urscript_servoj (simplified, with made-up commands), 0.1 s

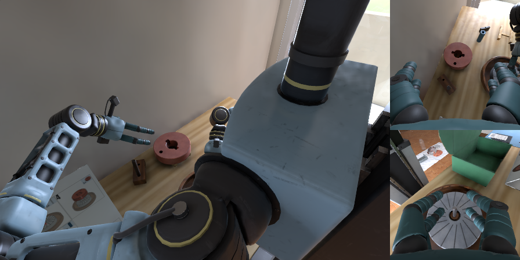R joints -6 43 -32 123 86 -76 10, 220 -49 142, -38 74 -56, 89 46 1, 41, tips 19 -29 131, 19 29 131, -19 29 131, -19 -29 131. L joints 70 43 -76 98 102 -54 51, 503 22 277, 8 -71 -70, -99 -12 1, 112, tips 19 76 125, 19 -74 126, -19 -75 126, -19 74 126. Torso joints 770. Base. Camera 23 297 737, 45 -58 -68, -81 -59 -3
right: servoj([-0.1053, 0.7571, -0.5619, 2.1401, 1.5052, -1.3259, 0.1680])
right: rq_move(161)
right: set_thumb([0.019, -0.029, 0.131])
right: set_index([0.019, 0.029, 0.131])
right: set_middle([-0.019, 0.029, 0.131])
right: set_ring([-0.019, -0.029, 0.131])
left: servoj([1.2187, 0.7551, -1.3249, 1.7101, 1.7889, -0.9446, 0.8945])
left: rq_move(0)
left: set_thumb([0.019, 0.076, 0.125])
left: set_index([0.019, -0.074, 0.126])
left: set_middle([-0.019, -0.075, 0.126])
left: set_ring([-0.019, 0.074, 0.126])
set_torso([0.770])
set_base([0.000, 0.000, 0.0000])

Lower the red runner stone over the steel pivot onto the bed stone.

right: servoj([-0.0800, 0.7885, -0.4991, 2.1543, 1.5694, -1.3529, 0.1961])
right: rq_move(137)
right: set_thumb([0.019, -0.034, 0.131])
right: set_index([0.019, 0.034, 0.131])
right: set_middle([-0.019, 0.035, 0.131])
right: set_ring([-0.019, -0.034, 0.131])
left: servoj([1.1569, 0.6201, -1.3771, 1.6014, 1.7174, -0.8709, 0.8619])
left: set_thumb([0.019, 0.063, 0.130])
left: set_index([0.019, -0.057, 0.131])
left: set_middle([-0.019, -0.057, 0.131])
left: set_ring([-0.019, 0.056, 0.132])
set_base([0.000, 0.000, 0.0001])
